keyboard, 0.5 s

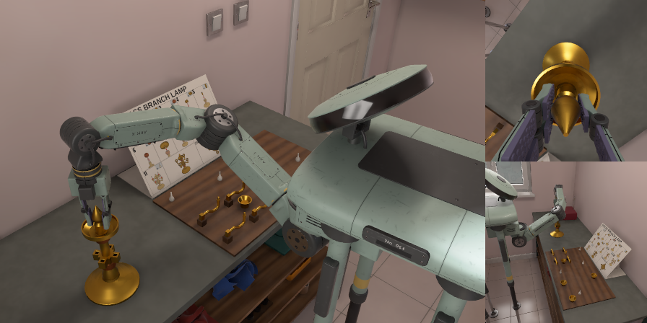R -345 834 886, 0 100 0, -100 0 -5, 29. Base. Camera 1903, 1 59 81, 100 -2 0

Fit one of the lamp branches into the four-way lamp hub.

> z19
